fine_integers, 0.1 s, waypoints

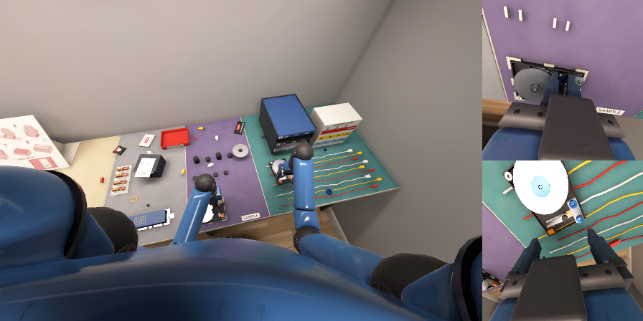R 491 -181 74, 0 1 -100, 8 -100 -1, 94. L 325 180 35, 0 1 -100, 34 -94 -1, 19. Base. Camera 98 10 821, 52 7 -85, 14 -99 0
49052,-18090,7374,-31332,-1289,-61,9400,32538,17983,3476,-30874,-5430,-74,1884,0,0,0

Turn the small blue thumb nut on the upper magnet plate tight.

49022,-18055,7328,-31332,-1289,-60,9400,32592,18009,3460,-28634,-12734,-44,1884,-32,74,1
